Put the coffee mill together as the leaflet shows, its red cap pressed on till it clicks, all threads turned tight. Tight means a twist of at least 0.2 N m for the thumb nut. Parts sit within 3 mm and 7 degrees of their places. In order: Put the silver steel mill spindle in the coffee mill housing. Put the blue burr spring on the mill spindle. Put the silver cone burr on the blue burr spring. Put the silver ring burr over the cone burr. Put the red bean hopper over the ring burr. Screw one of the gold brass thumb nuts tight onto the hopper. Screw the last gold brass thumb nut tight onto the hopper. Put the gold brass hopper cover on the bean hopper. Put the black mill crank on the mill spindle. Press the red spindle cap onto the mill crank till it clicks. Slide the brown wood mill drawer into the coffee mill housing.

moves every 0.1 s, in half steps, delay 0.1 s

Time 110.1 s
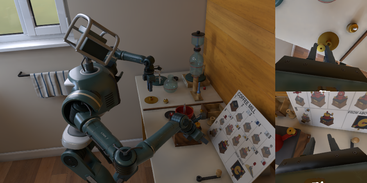C530 R568708482558576527544498410043e477674420 L510717624499600500531501405026e448660667

L526470399498486501500
L526470399498486501500
L526470399500486500500
L526472399500486500500
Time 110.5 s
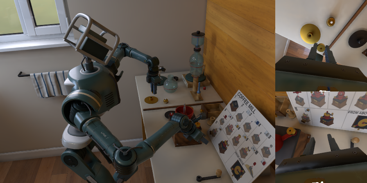C530 R568708482558577527544498410043e477674420 L515712606498600500540501408026e465655665

L526474399497484499500
L526474399497484499500
L526472399500486500500
L526472399500486500500
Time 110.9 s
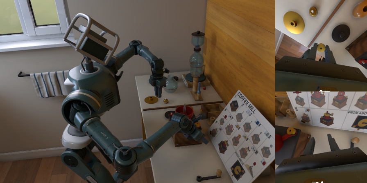C530 R568708482558577527544498410043e477674420 L520706584499600500549501413026e489648655

L526474399500486500500e580466420
L526476399500486500500e573468413
L528476398499486498500e563472410
R500500500 L528478398499486498500e555476407
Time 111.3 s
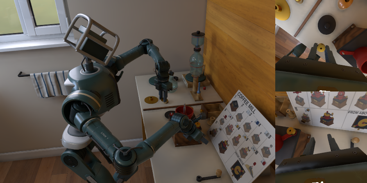C530 R568708482558577527544498410043e477674420 L526701562498600501558502419026e507641637

L526482399499486498500e548480405
L526488403498488501500e539486409
L518510428498490501500
L512530454499494498500
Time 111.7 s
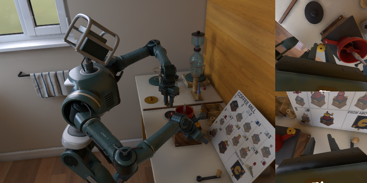C530 R568708482558576527544498410043e477674420 L531698542498600501566502425026e518637617

L505528481499498498500
L502512495
L501504502
hold
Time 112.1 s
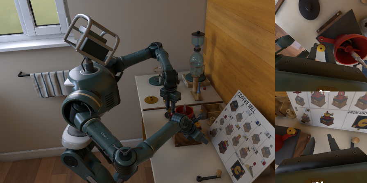C530 R568708482558577527544498410043e477675420 L533702537499600500567501426026e520639611

hold
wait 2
L505502507
L512504513500498500500
L512508514
